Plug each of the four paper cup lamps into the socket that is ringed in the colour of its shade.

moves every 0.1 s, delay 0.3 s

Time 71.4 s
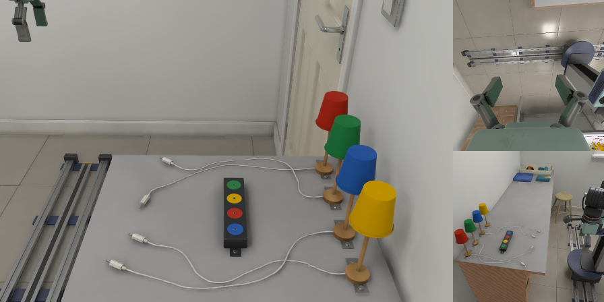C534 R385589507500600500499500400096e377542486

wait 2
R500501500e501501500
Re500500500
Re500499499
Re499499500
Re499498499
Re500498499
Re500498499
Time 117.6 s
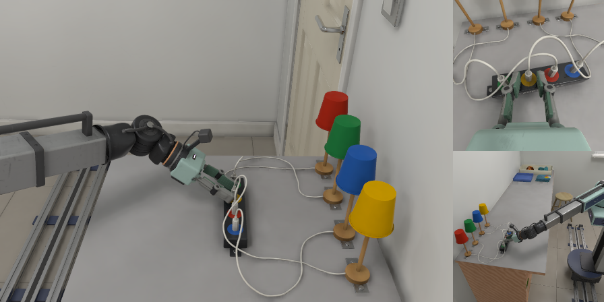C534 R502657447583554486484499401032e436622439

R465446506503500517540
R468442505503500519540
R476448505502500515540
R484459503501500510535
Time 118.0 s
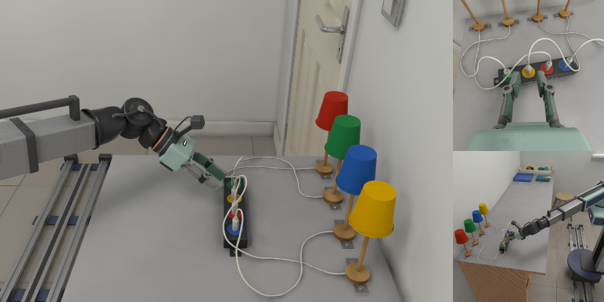C534 R494648448578561486484498401033e432613439

R491475502501500505500
R497487501
hold
hold
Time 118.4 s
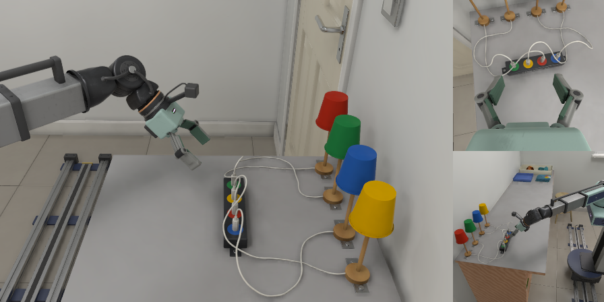C534 R487632449567573488484498401096e430592439

R500500500
hold
hold
hold
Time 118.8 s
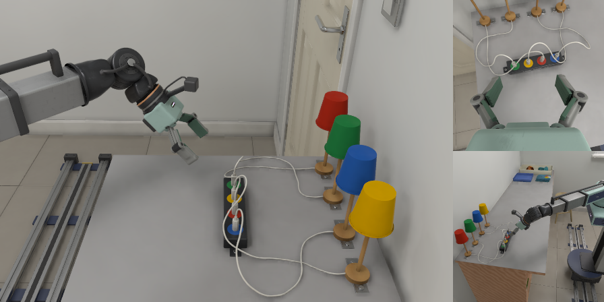C534 R486630449566574488484498401096e430589439

hold
hold
hold
hold
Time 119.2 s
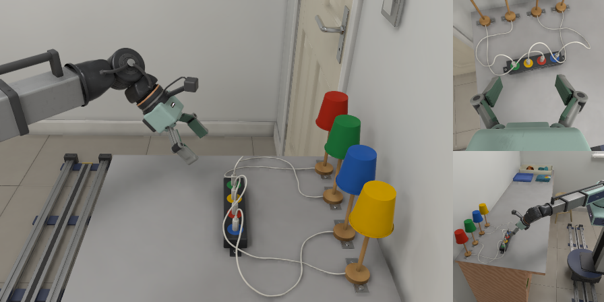C534 R486630449567574488484498401096e430589439

hold
hold
hold
hold
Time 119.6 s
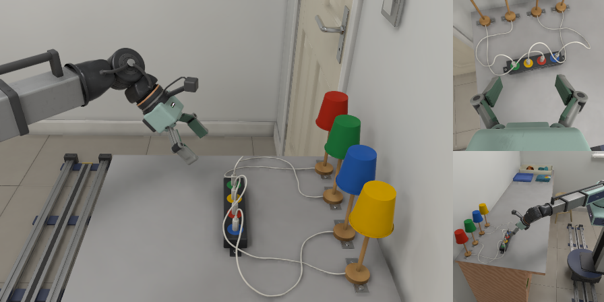C534 R486630449567574488484498401096e430589439

done
